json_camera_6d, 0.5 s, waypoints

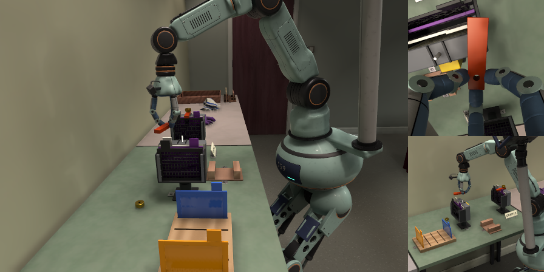R -116 -43 842, 2 96 27, -64 -20 74, 16, tips 0 -17 146, 15 10 146, -12 7 145. Base. Camera 1222, -4 -95 -31
{"arm": {"position": [-0.116, -0.043, 0.842], "rotation": [-0.767, 0.189, -0.614, -0.642, -0.200, 0.740], "gripper": 0.016, "thumb": [0.000, -0.017, 0.146], "index": [0.015, 0.010, 0.146], "middle": [-0.012, 0.007, 0.145]}, "base": [0.000, 0.000, 0.000]}

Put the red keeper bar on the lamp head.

{"arm": {"position": [-0.070, -0.026, 0.816], "rotation": [-0.567, 0.238, -0.789, -0.823, -0.126, 0.554], "gripper": 0.002, "thumb": [0.000, -0.005, 0.141], "index": [0.001, -0.001, 0.138], "middle": [0.000, 0.002, 0.139]}, "base": [0.000, 0.000, 0.000]}
